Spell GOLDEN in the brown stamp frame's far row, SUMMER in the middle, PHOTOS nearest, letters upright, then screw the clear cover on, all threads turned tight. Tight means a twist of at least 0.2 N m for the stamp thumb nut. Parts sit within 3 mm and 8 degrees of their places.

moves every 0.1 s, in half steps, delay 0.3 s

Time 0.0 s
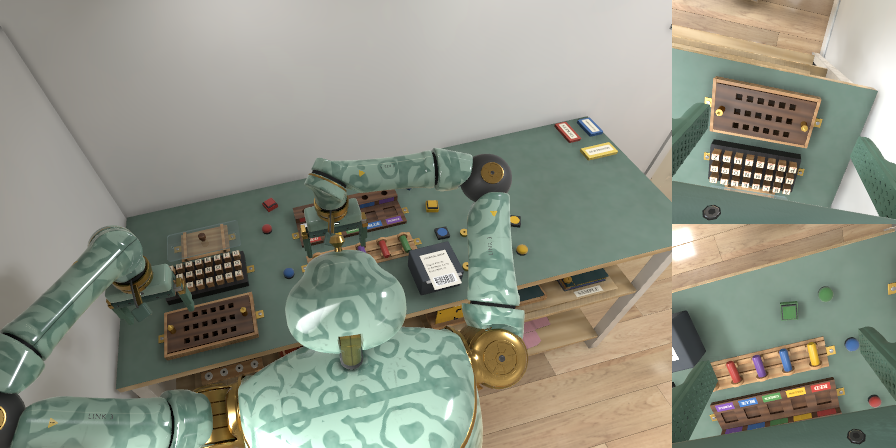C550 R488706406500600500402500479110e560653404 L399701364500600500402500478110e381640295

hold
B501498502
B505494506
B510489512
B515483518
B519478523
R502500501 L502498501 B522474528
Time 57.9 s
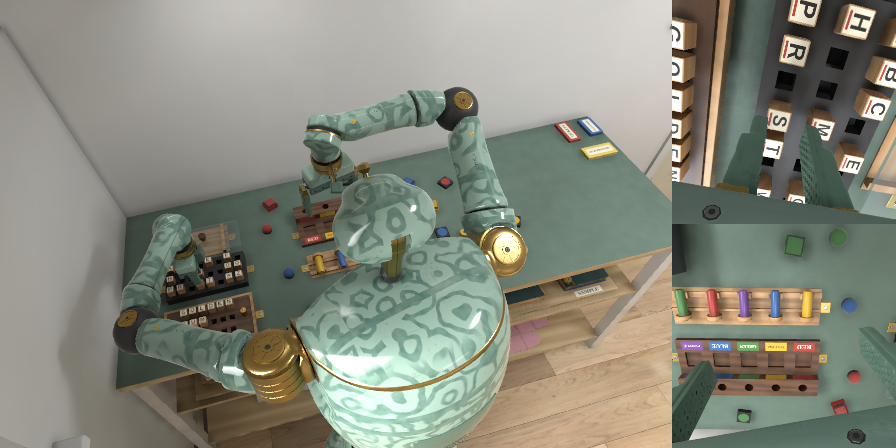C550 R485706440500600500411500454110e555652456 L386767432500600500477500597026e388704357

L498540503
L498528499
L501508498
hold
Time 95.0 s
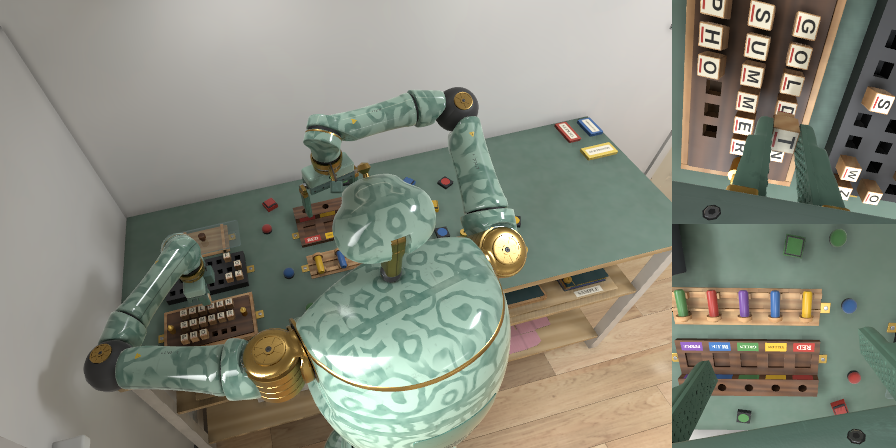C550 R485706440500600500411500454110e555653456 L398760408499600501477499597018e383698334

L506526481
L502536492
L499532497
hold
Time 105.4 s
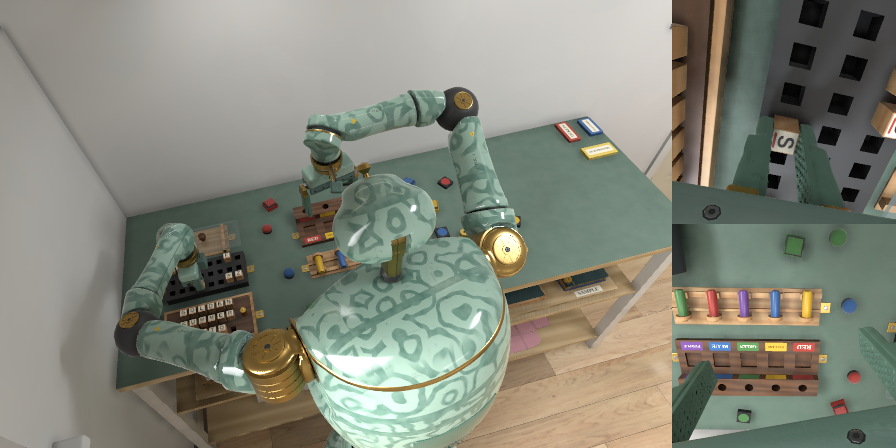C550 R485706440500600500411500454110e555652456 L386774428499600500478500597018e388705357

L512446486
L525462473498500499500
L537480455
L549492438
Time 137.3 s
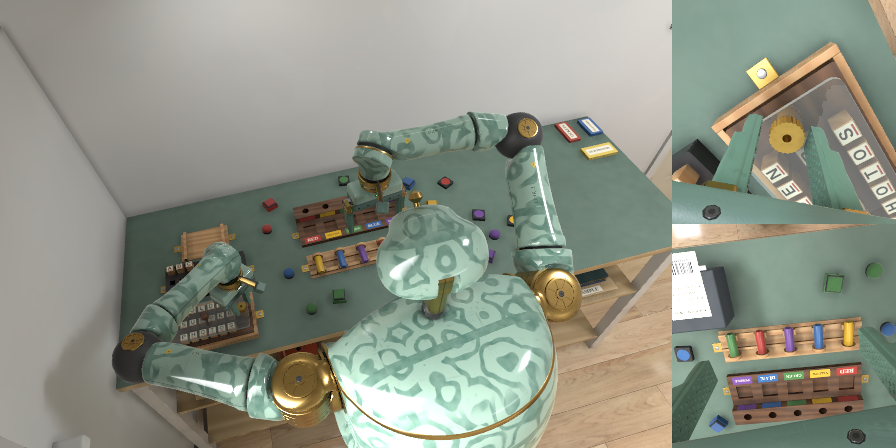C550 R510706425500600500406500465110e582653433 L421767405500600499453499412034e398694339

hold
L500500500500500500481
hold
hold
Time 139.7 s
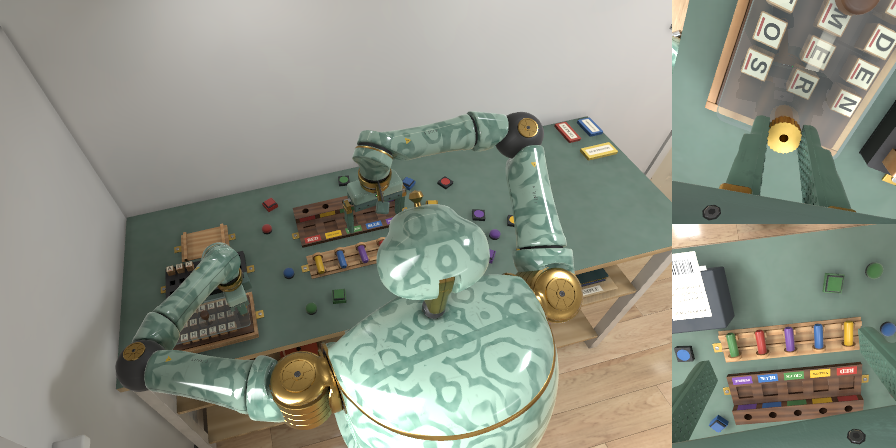C550 R510706425500600500406500465110e582652433 L421767405500600500469500595023e398699337

L501500498500612500500
L500500500500612500500e501502503
L501500498499612502500
L501500498499612502500
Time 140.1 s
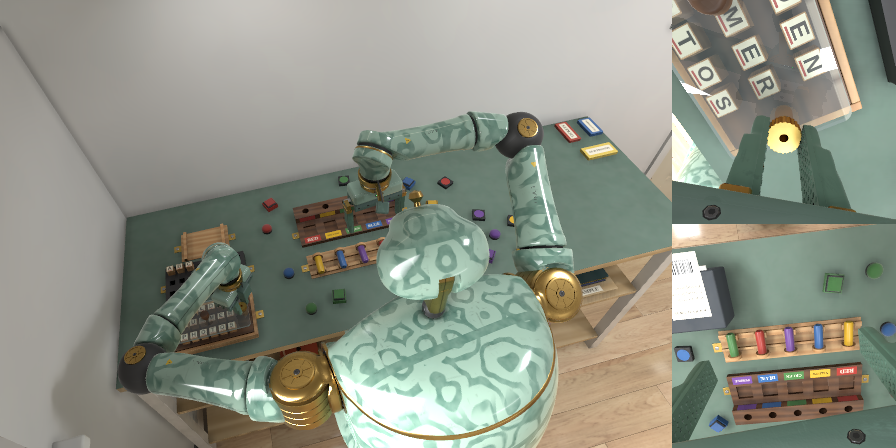C550 R510706425500600500406500465110e582652433 L421767405500600500549500587023e398702337

L501500498500612500500
L498500499500612500500
L498500499499614502500
L498500499499606502500
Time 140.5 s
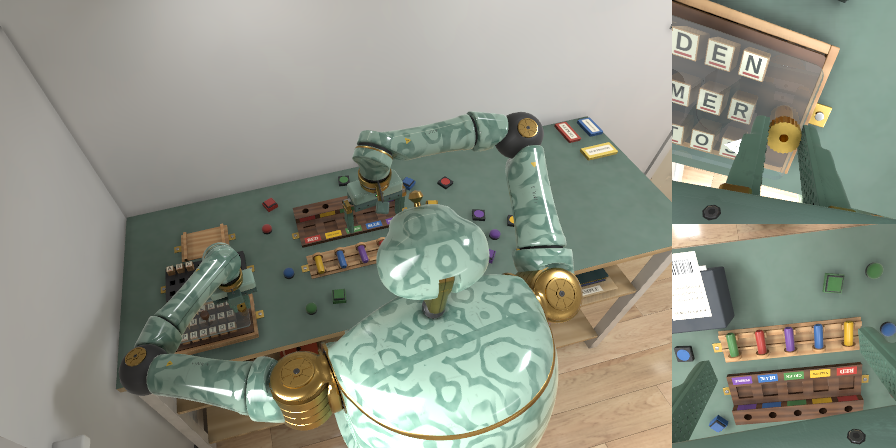C550 R510706425500600500406500465110e582653433 L421767405500600500598500522023e398703336

L498500499500566500500
L500500500500524500500
hold
hold
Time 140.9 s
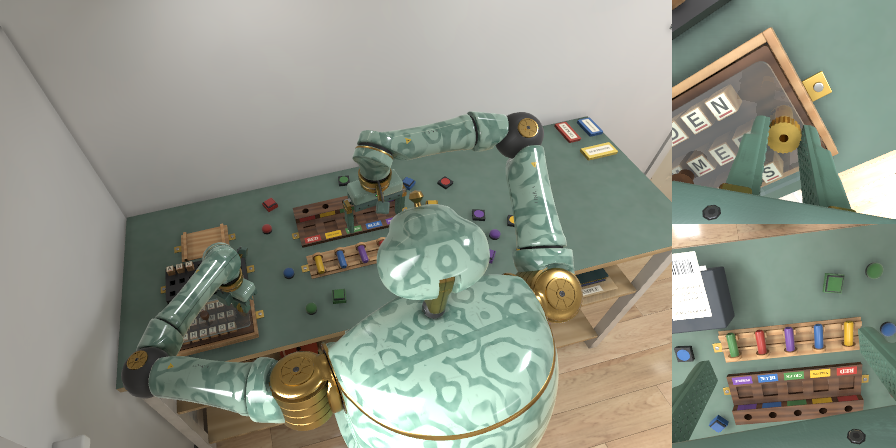C550 R511706425500600500406500465110e582653433 L421767405500600500583500444023e398705336

L498500499500500500511
hold
hold
hold
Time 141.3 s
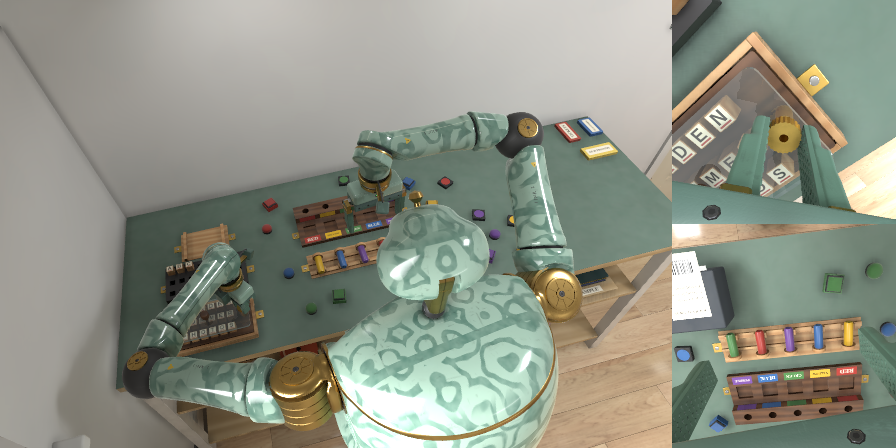C550 R510706425500600500406500465110e582653433 L421768405500600500576500435023e398705336

L503498499500474500500
L503498499500430500500
L502500501500398500500
L500500500500388500500e498486503
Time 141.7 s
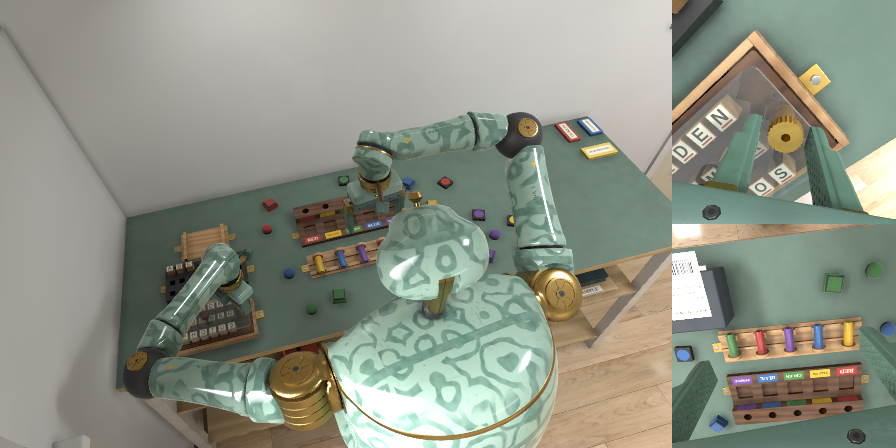C550 R510706425500600500406500465110e582653433 L420768405500600500576500435034e398705336

L500498500500388500500
L501498498500388500500
L501500498500388500500
L501498498500388500500
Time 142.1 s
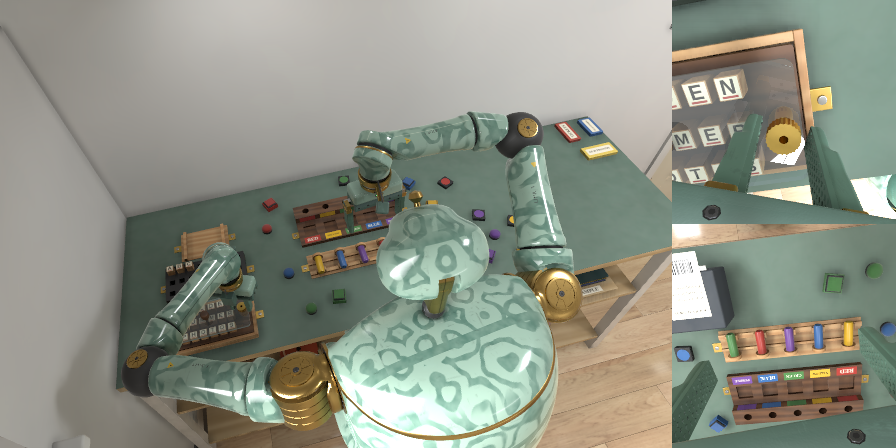C550 R510706425500600500406500465110e582653433 L421768405500600500600500494034e398704337

L500498500500388500500
L501500498500388500500
L500498500502388501500e500484504
L500498500500388500500
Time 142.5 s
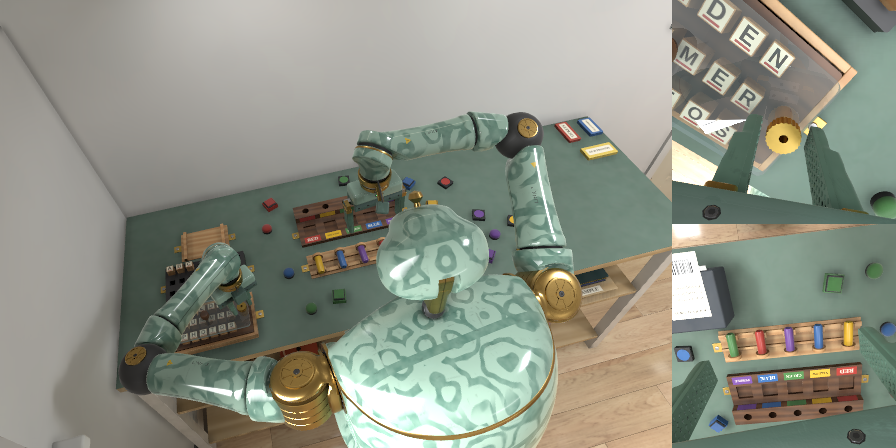C550 R510706425500600500406500465110e582653433 L421768405500600500578500563034e398702337

L500498500500388500500
L501500498500388500500
L503498499500386500500
L501500498500386500500
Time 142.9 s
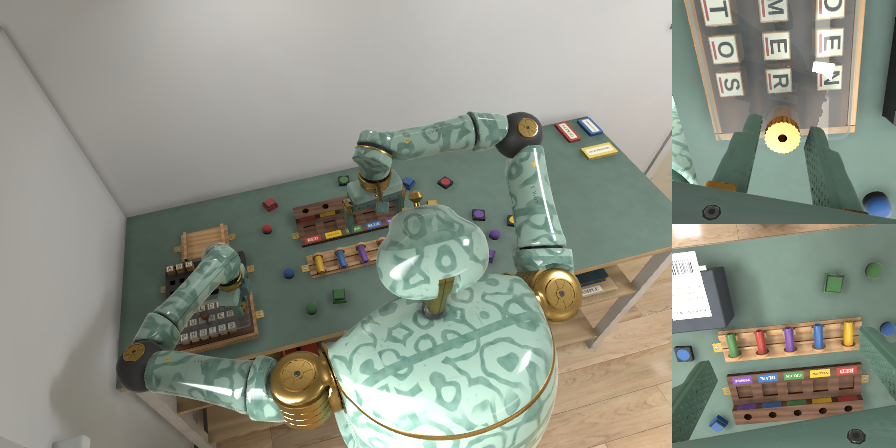C550 R510706425500600500406500465110e582652433 L421767405500600500496500600034e398699337

L500500500500388500500
L500498500500388500500
L501498498500388500500
L501498498501388498500e501488503
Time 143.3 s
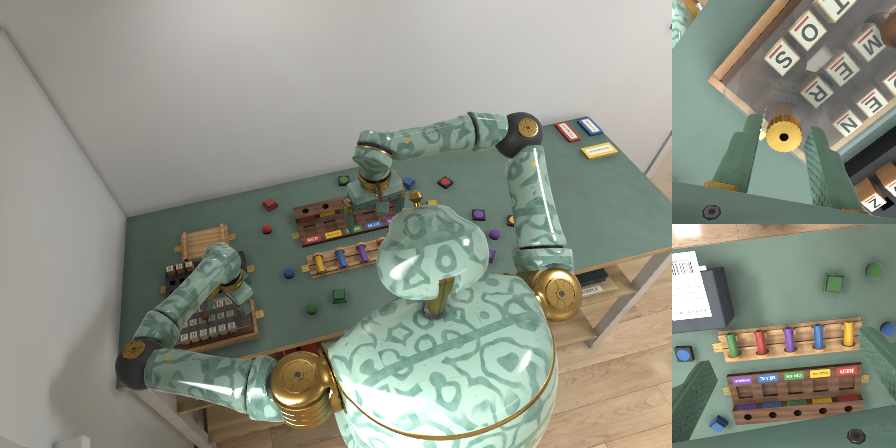C550 R510706425500600500406500465110e582653433 L421768405499600500423500563034e398698338

L501500498501388498500
L500500500500388500500
L502500501500388500500
L502498501500388500500
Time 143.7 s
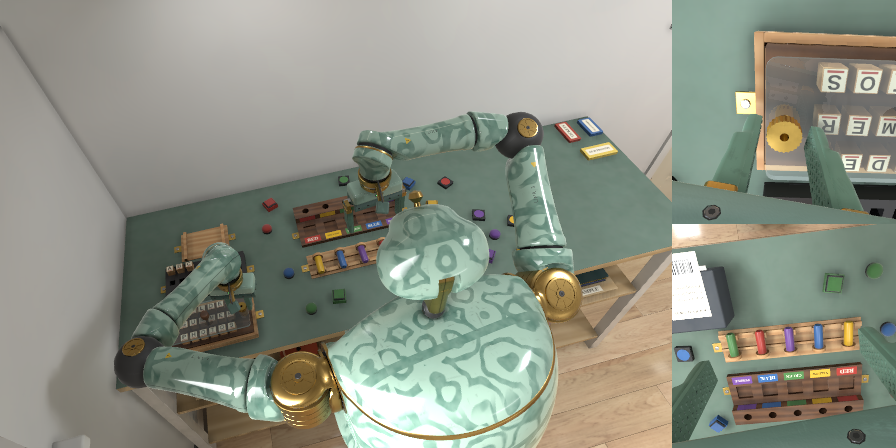C550 R510706425500600500406500465110e582652433 L421768405500600500401500485034e398696338

L501498498500388500500e500482504
L501498498500388500500
L500498500502412501500
L500498500500458500500
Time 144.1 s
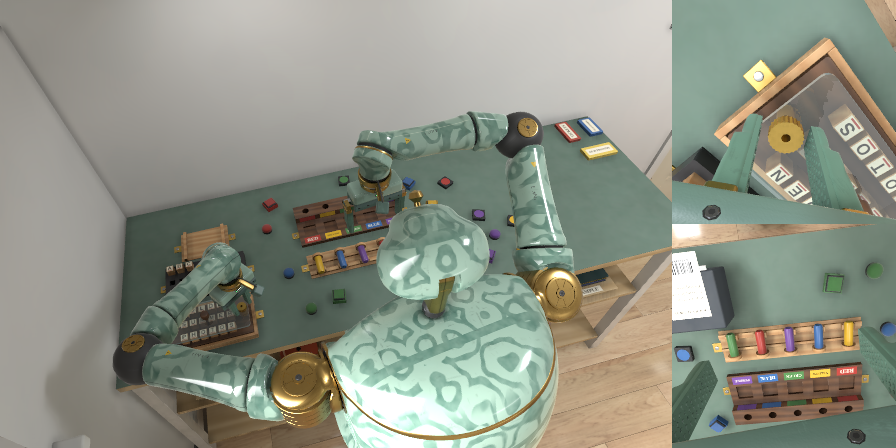C550 R510706425500600500406500465110e582652433 L421768405500600500444500417034e398695339

L501498498500488500500
hold
L500500500500502500481
L500500500500502500500
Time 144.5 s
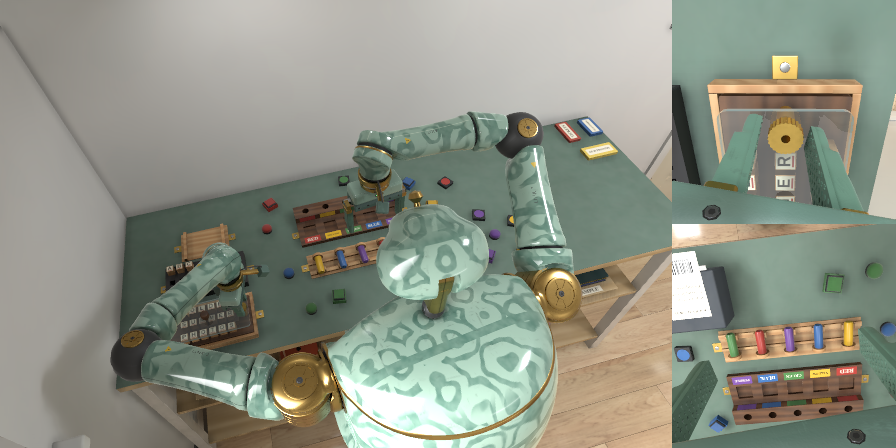C550 R510706425500600500406500465110e582653433 L421768405500600500502500400034e398692339

hold
hold
L501500498500524500500
L501500498500570500500
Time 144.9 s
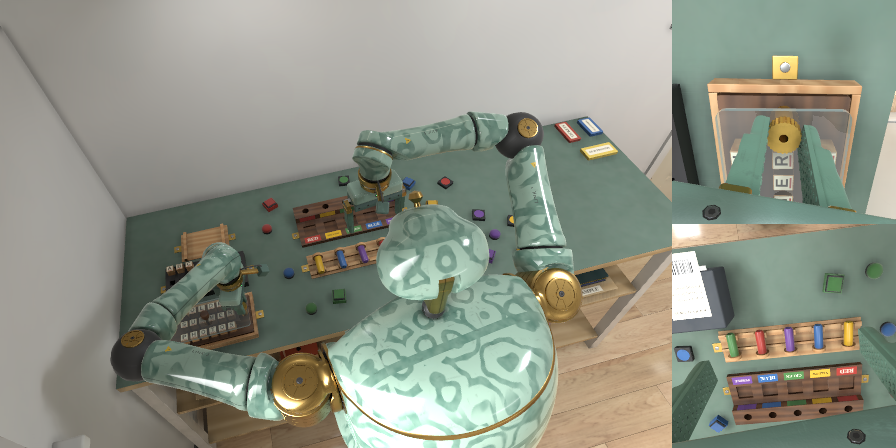C550 R510706425500600500406500465110e582653433 L421768405500600500502500400024e398692339

L501500498500602500500
L500500500500610500500
L500500500500612500500
L500500500500612500500
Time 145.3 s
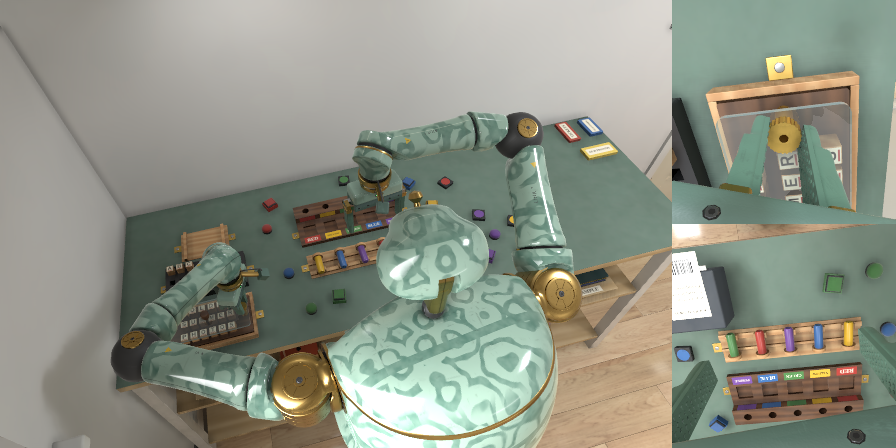C550 R510706425500600500406500465110e582653433 L421768405500600500488500401023e398693339

L500500500500612500500
L500500500500612500500
L501500498500612500500
L501500498500612500500e500502500
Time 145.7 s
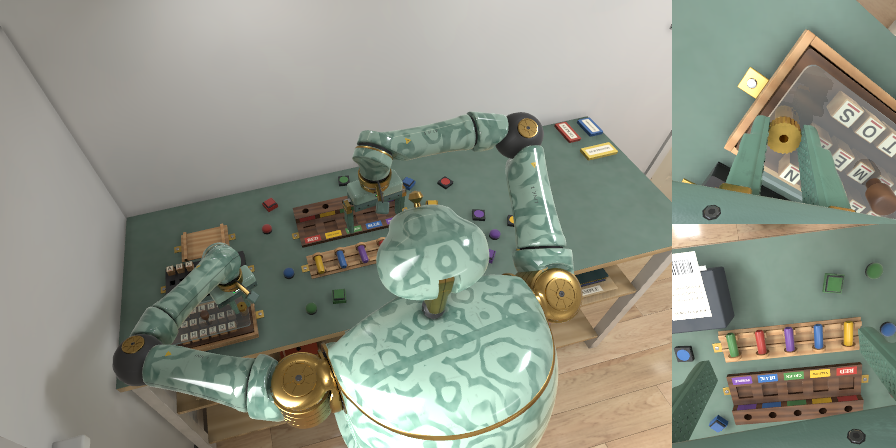C550 R510706425500600500406500465110e582653433 L421768405500600500414500450023e398695338

L501500498500612500500
L501500498500612500500
L501500498499614502500
L501500498499614502500
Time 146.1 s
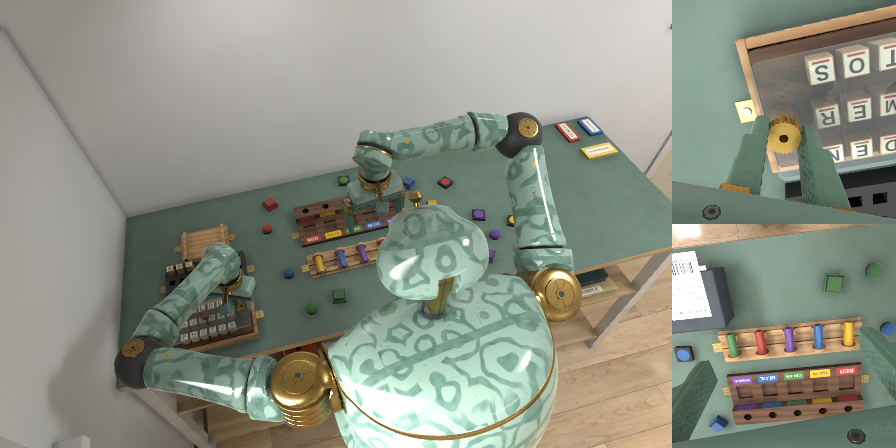C550 R510706425500600500406500465110e582653433 L421768405500600500405500530023e397697338

L501500498500612500500
L501500498500612500500
L501500498500612500500
L501500498500612500500
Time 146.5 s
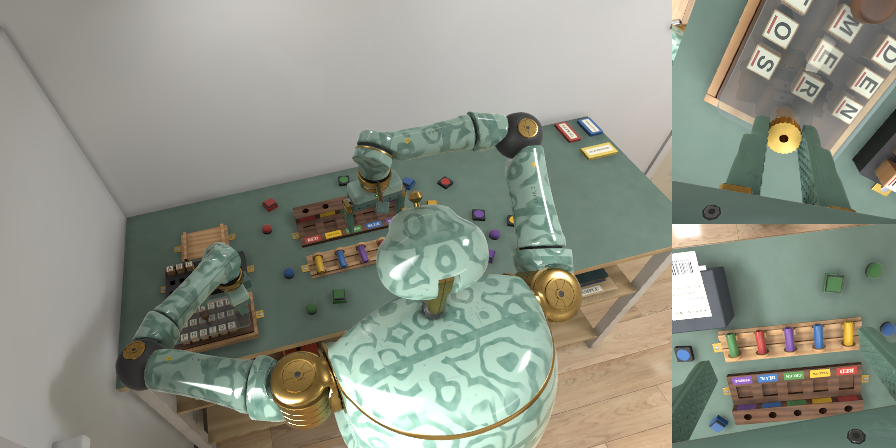C550 R510706425500600500406500465110e582653433 L421768405499600500459500591023e398699337

L501500498500612500500e502506501
L501500498500612500490
L501500498500612500500
L501500498499612502500
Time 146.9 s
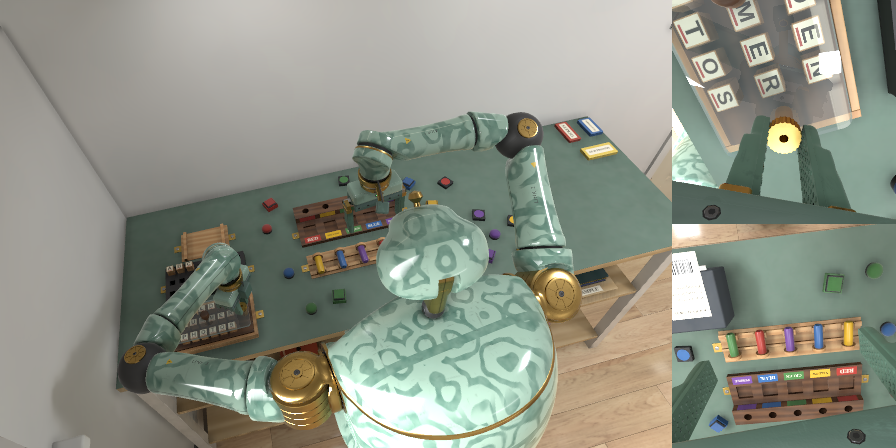C550 R510706425500600500406500465110e582653433 L421768405500600500530500595023e398701337

L500500500499612502500
L500500500499614502500
L498500499500614500500e500502500
L498500499500612500500
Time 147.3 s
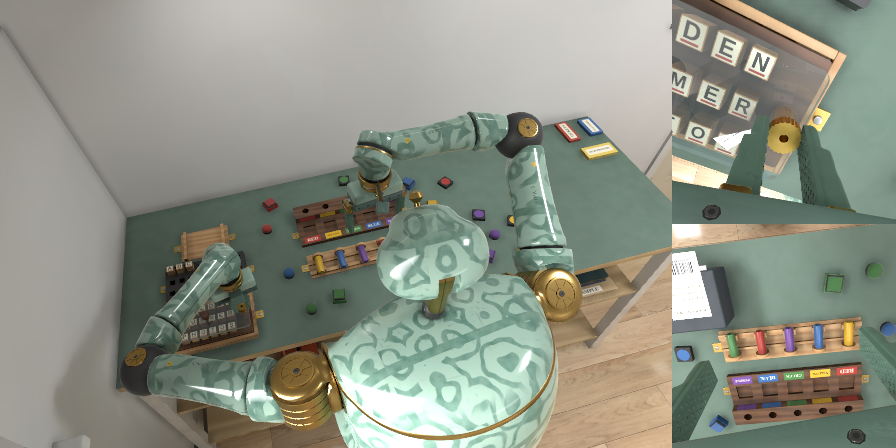C550 R510706425500600500406500465110e582653433 L421768405500600500594500533023e398703336

L498500499500586500500
L498500499500542500500
hold
hold
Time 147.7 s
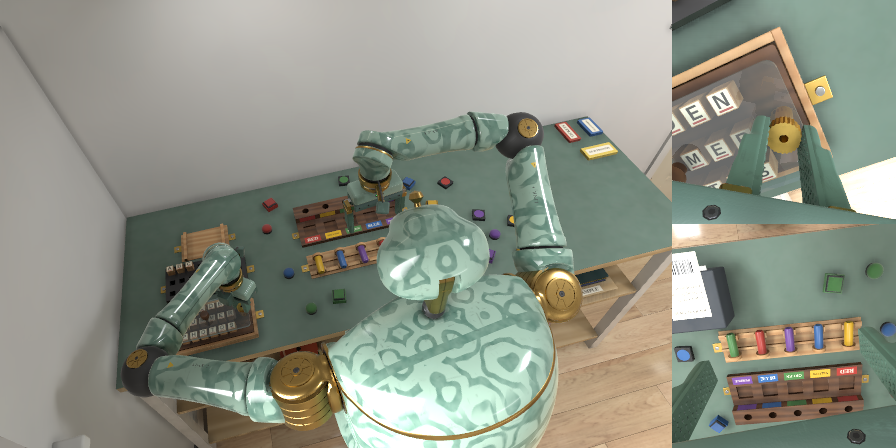C550 R511706425500600500406500465110e582653433 L421768405500600500587500451023e398704336

L498500499500500500511
hold
hold
hold
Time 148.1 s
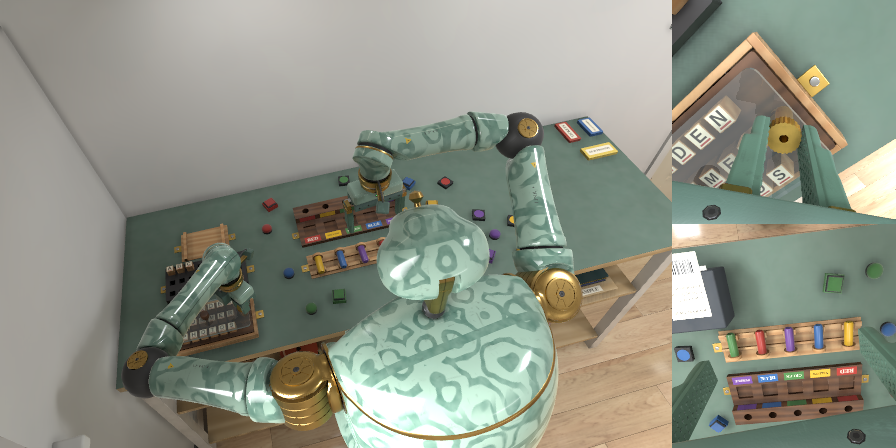C550 R511706425500600500406500465110e582653433 L421768405500600500577500436023e398705336

L503498499500492500500
L503498499500452500500
L500500500500412500500
L500500500500392500500
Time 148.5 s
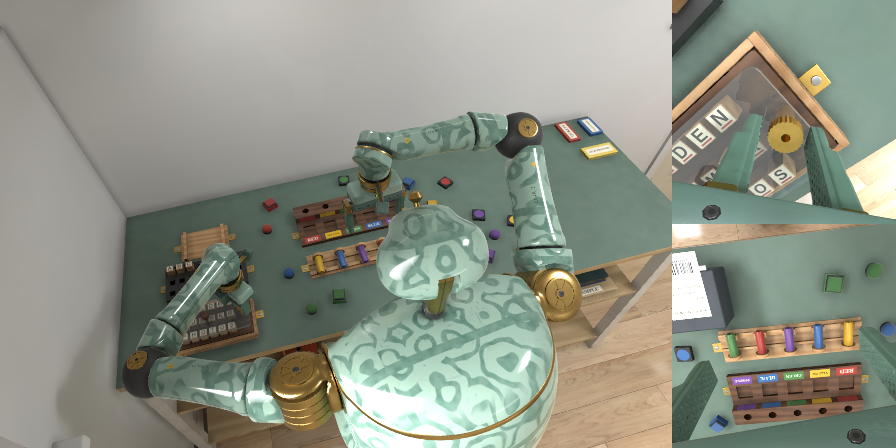C550 R510706425500600500406500465110e582653433 L420768405500600500576500436034e398705336

L501498498500388500500
L503498499500388500500
L500500500500388500500
L500498500502386501500e499486502
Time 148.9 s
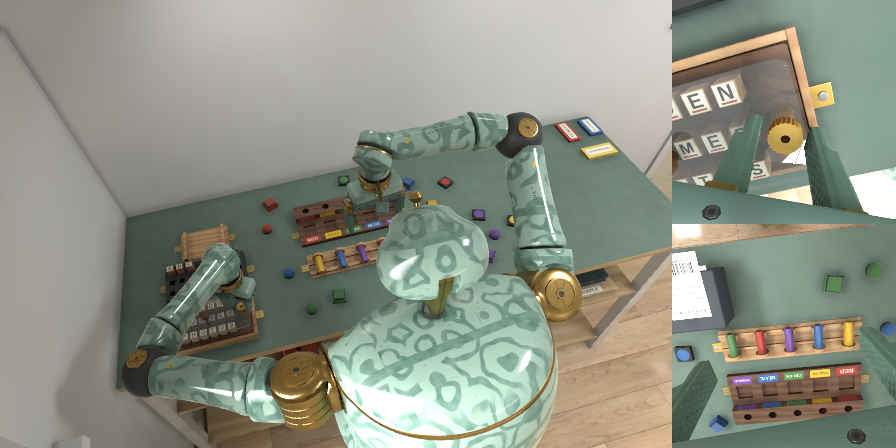C550 R510706425500600500406500465110e582653433 L421768405500600500599500484034e398704336

L501498498500388500500
L501498498500388500500
L500500500500388500500
L500500500500388500500
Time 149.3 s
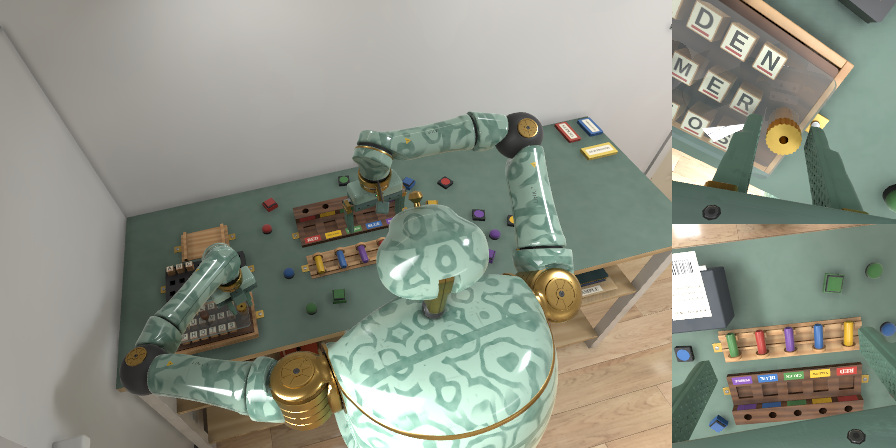C550 R510706425500600500406500465110e582653433 L421768405500600500578500563034e398702337

L502498501500388500500
L501498498500388500500
L501498498500386500500e499486502
L501500498500386500500
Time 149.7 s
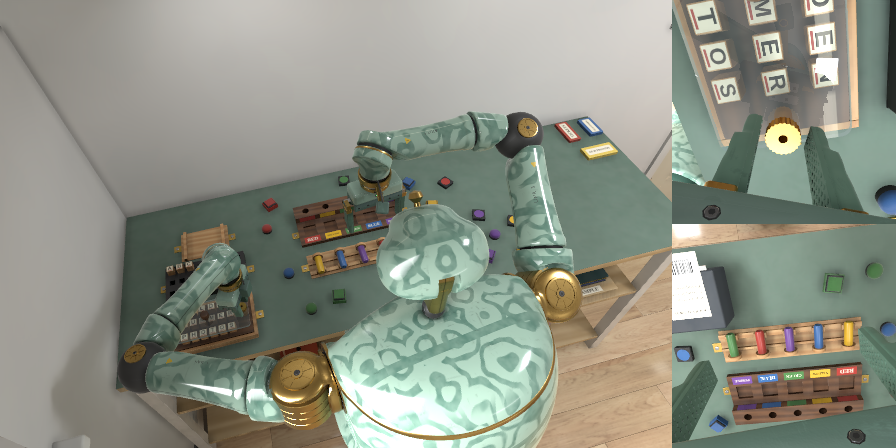C550 R510706425500600500406500465110e582653433 L421768405500600500506500600034e398701337

L502498501500388500500
L500498500500388500500
L500500500500388500500
L501500498500388500500
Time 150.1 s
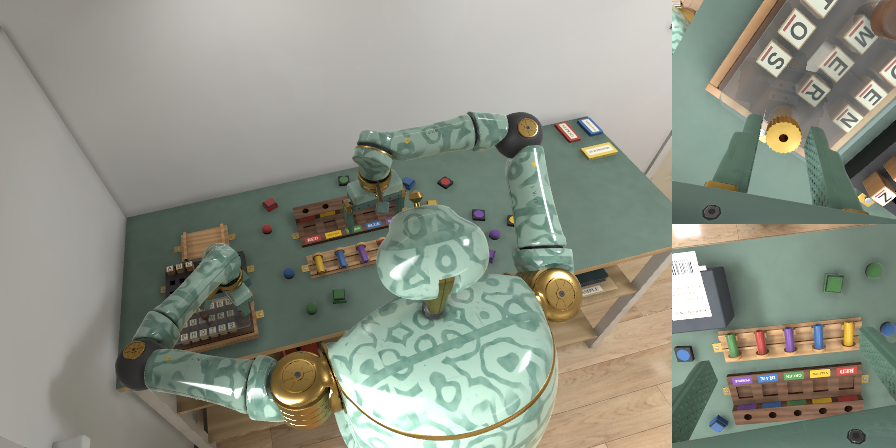C550 R510706425500600500406500465110e582653433 L421768405500600500429500571034e398698338

L501498498500388500500e499484502
L500498500502388501500
L502498501502388501500
L501498498501388498500
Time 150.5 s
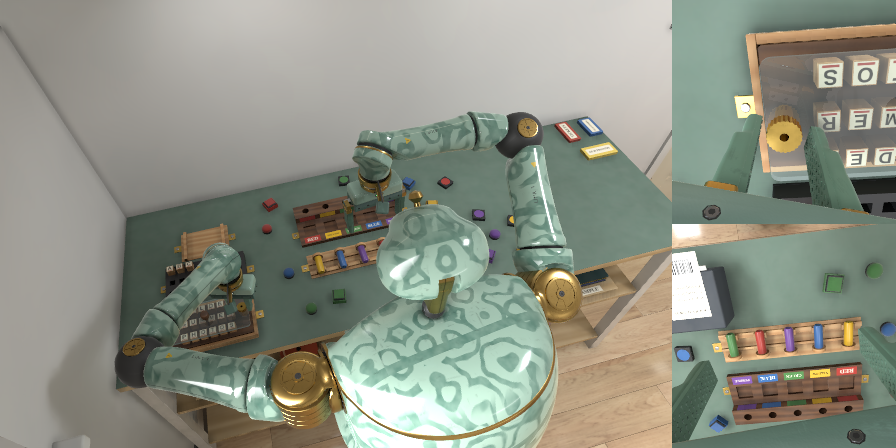C550 R510706425500600500406500465110e582653433 L421768405500600500400500496034e398697338

L501500498501388498500
L500500500500388500500
L500498500500394500500
L500498500500432500500
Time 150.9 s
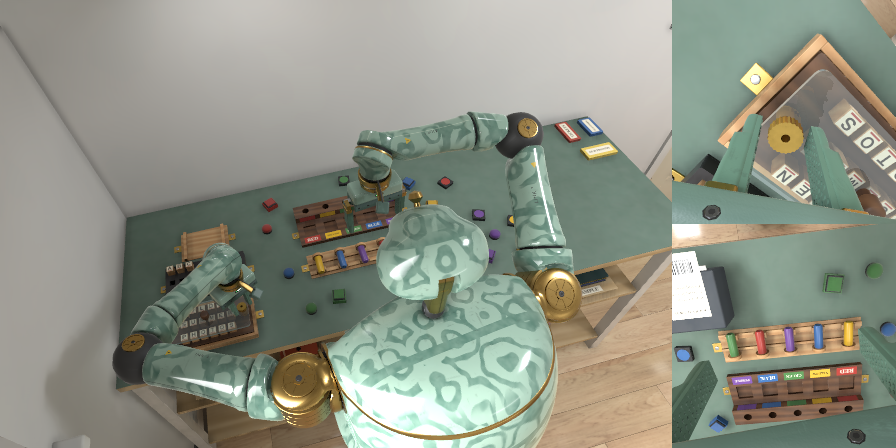C550 R510706425500600500406500465110e582653433 L421768405499600500436500423034e398694339

hold
hold
L503498499500500500481
hold
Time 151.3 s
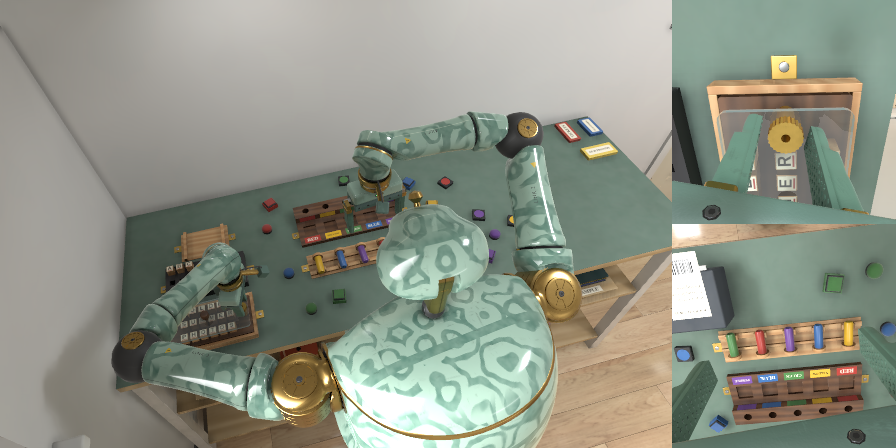C550 R510706425500600500406500465110e582653433 L421768405500600500501500400034e398693339

hold
hold
L500498500502508501500
L500498500500548500500
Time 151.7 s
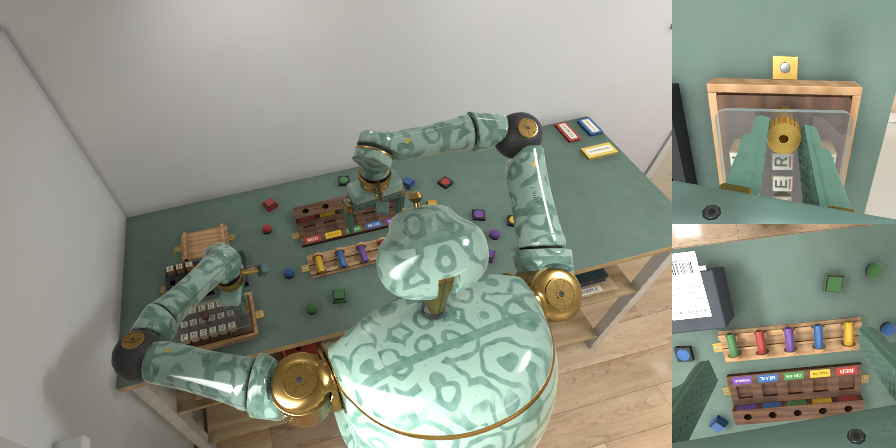C550 R510706425500600500406500465110e582653433 L421768405500600500503500400024e398693339

L500500500500590500500e499502497
L501500498500608500500
L501500498500610500500
L501500498500612500500
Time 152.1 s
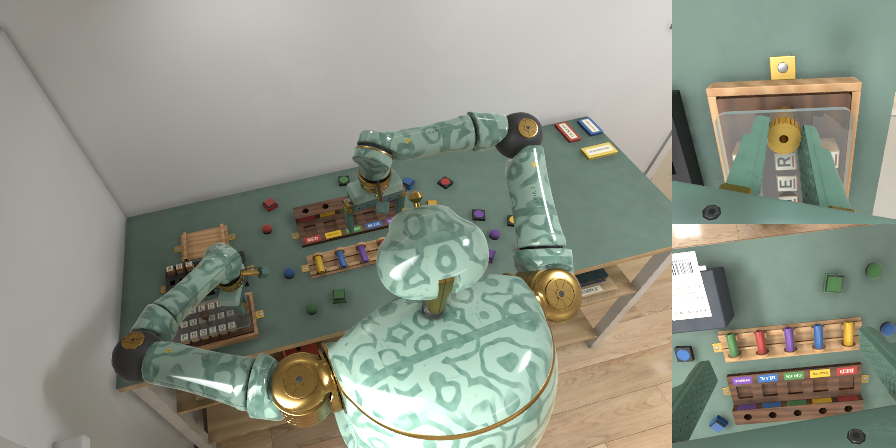C550 R510706425500600500406500465110e582653433 L421768405499600500488500401024e398694339

L501500498500612500500
L500500500500612500500
L500500500500612500500
L500500500500612500500
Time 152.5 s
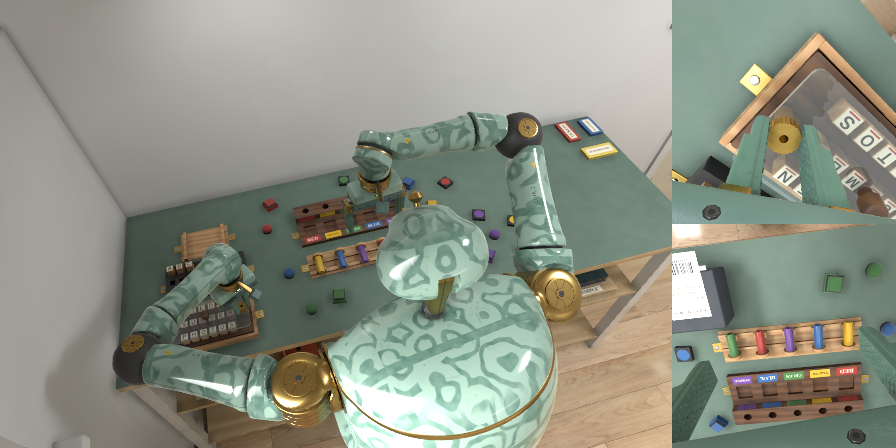C550 R510706425500600500406500465110e582653433 L421768405500600500420500440024e398695338

L501500498499612502500e500502500
L501500498499614502500
L501500498500614500500
L501500498500612500500
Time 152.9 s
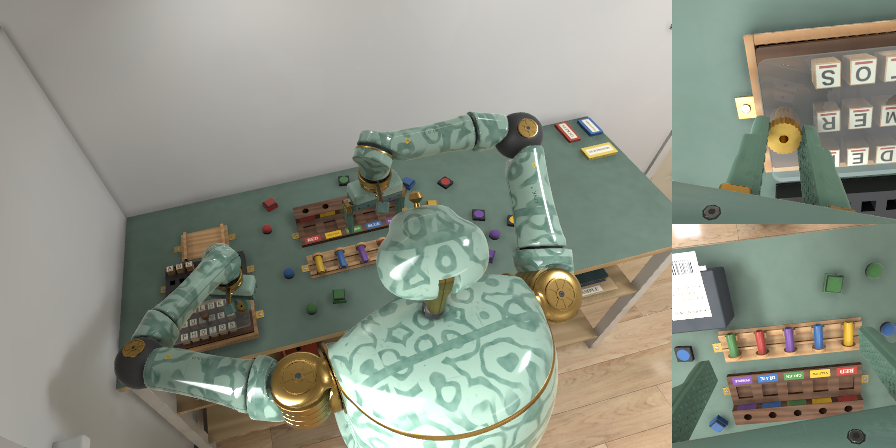C550 R510706425500600500406500465110e582653433 L421768405500600500402500519023e398698338

L501500498500612500500
L501500498499612502500
L501500498499612502500
L501500498500612500500
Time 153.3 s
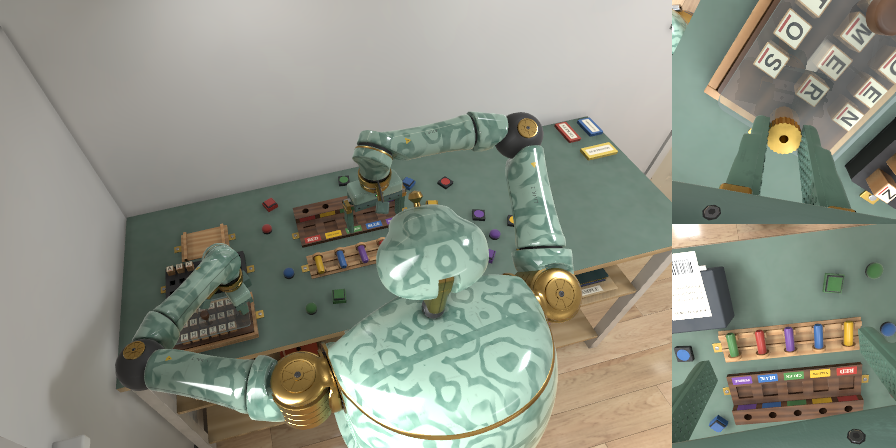C550 R510706425500600500406500465110e582653433 L421768405500600500449500586024e398699337

L501500498500614500500
L501500498500614500500e502502501
L501500498499612502500
L501500498499612502500
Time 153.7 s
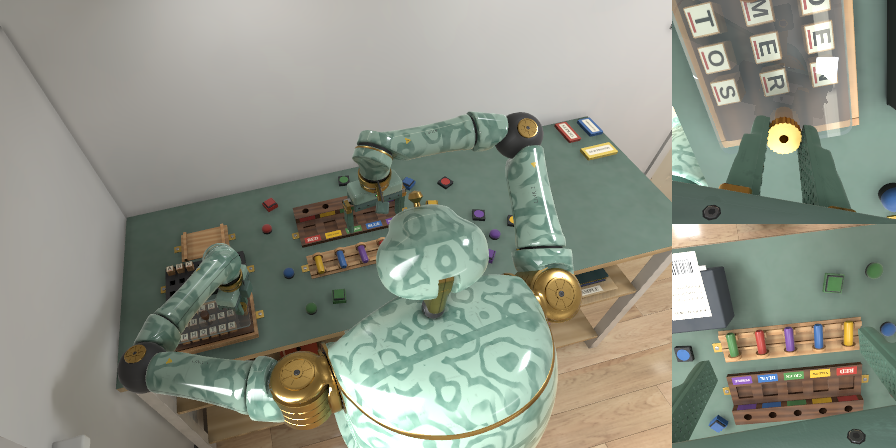C550 R510706425500600500406500465110e582653433 L421768405500600500529500596023e398701337

L499500497497612501500
L499500497497612501500
L498500499500612500500
L498500499500614500500
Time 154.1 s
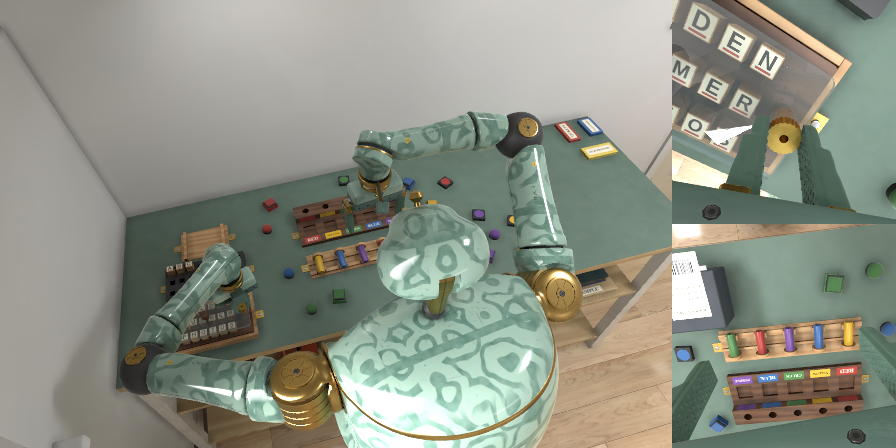C550 R510706425500600500406500465110e582652433 L421768405500600501590500543023e398702337

L498500499500606500500
L498500499500566500500
L498500499500524500500
hold
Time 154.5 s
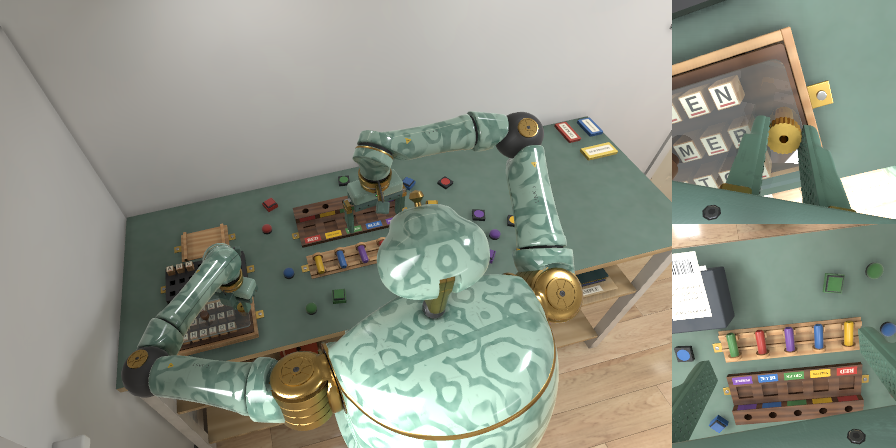C550 R511706425500600500406500465110e582652433 L421768405500600500592500461023e398705336

hold
L498500499500498500511
hold
hold
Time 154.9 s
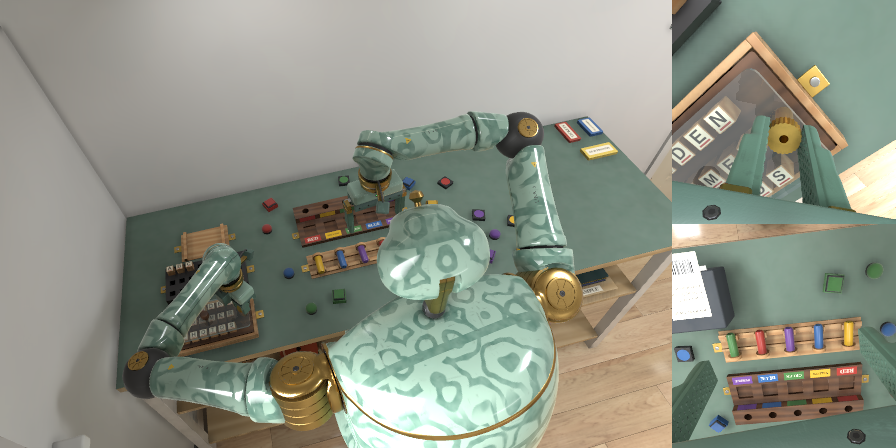C550 R511706425500600500406500465110e582652433 L421768405500600500577500436023e398706336

hold
L503498499500492500500
L503498499500454500500
L500498500500412500500
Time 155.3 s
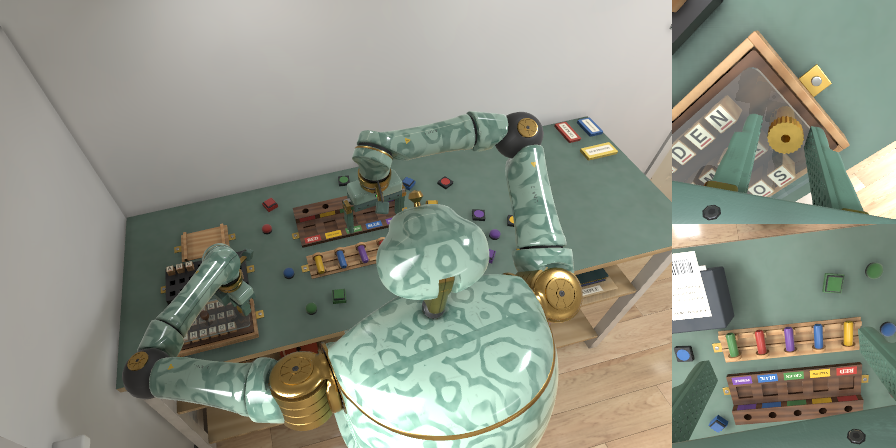C550 R510706425500600500406500465110e582652433 L420768405500600500577500436034e398706336

L500498500500392500500e498486503
L500498500500388500500
L501500498502386501500
L501500498502386501500
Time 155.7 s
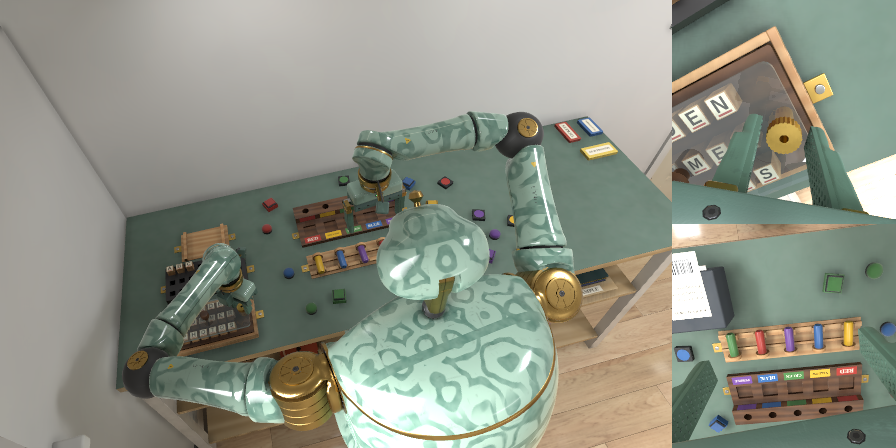C550 R510706425500600500406500465110e582652433 L421768405500600500594500465034e398705336

L500498500500388500500
L500498500500388500500
L502500501500388500500e498486503
L503500499500388500500
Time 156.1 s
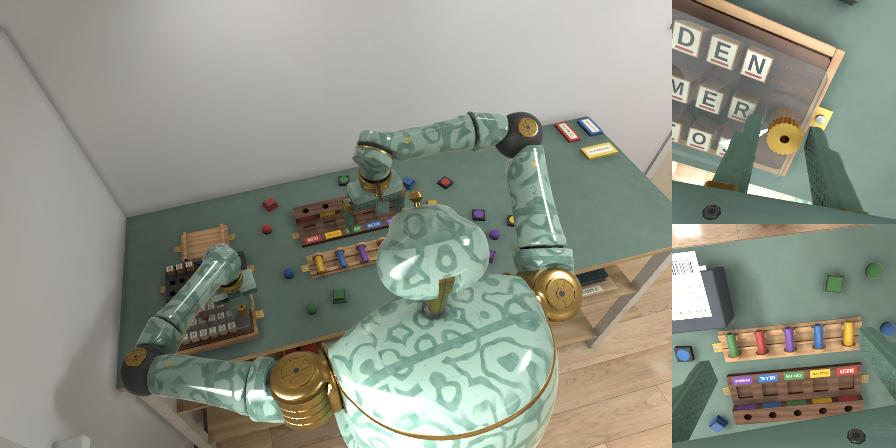C550 R510706425500600500406500465110e582652433 L421768405499600500589500546034e398703336

L501498498500388500500
L501498498500388500500
L500498500500388500500
L500500500500388500500
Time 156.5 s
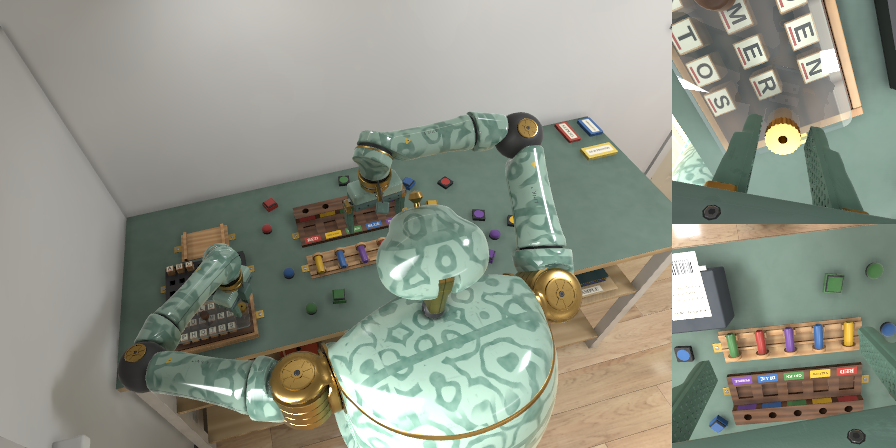C550 R510706425500600500406500465110e582653433 L421768405500600500525500597034e398701337

L500498500502388501500
L501498498500386500500
L501498498501388498500e501488503
L500500500500388500500
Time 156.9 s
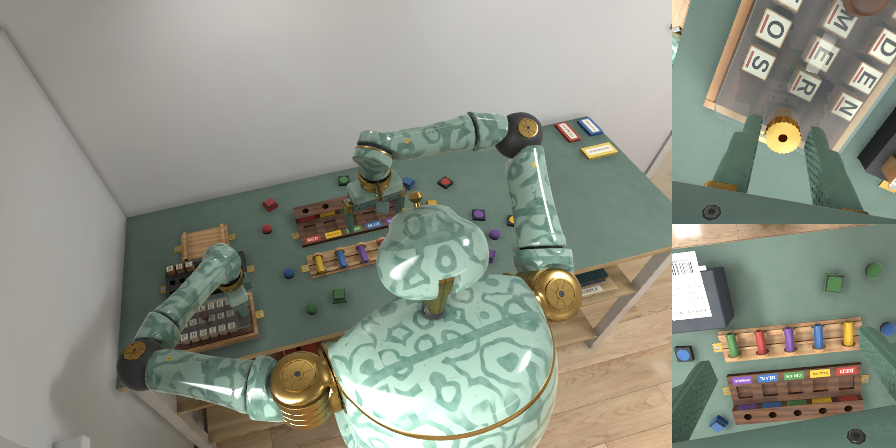C550 R510706425500600500406500465110e582653433 L421768405500600500446500584034e398699338

L500500500500388500500
L501500498500388500500
L501498498502388501500
L501498498500388500500e499486502
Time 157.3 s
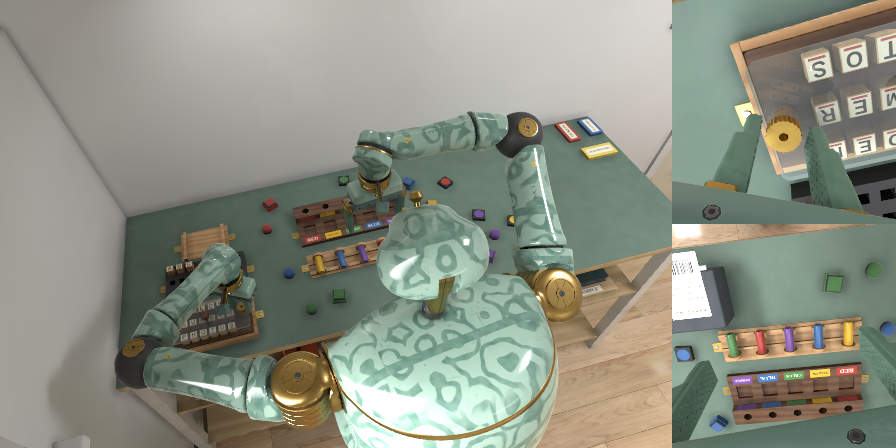C550 R510706425500600500406500465110e582652432 L421768405500600500401500516034e398697338

L502498501501388498500
L502500501501388498500
L500498500500388500500
L501498498500394500500
